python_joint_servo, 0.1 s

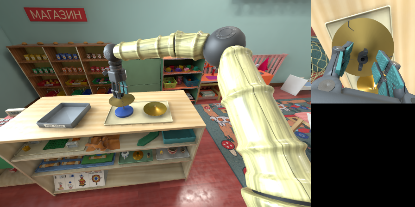R joints 121 7 68 78 -55 -81 3, 771 158 152, 0 0 -100, 86 -52 0, 54. Torso joints 394. Base. Camera 138 -7 500, 82 -6 -57, -8 -100 0
arm.servo_j([2.117, 0.122, 1.178, 1.369, -0.968, -1.407, 0.061])
arm.gripper.move(0.054)
torso.move(0.394)
base.move(0.000, 0.000, 0.000)

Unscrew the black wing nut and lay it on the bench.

arm.servo_j([2.116, 0.121, 1.180, 1.369, -0.969, -1.407, 0.054])
arm.gripper.move(0.014)
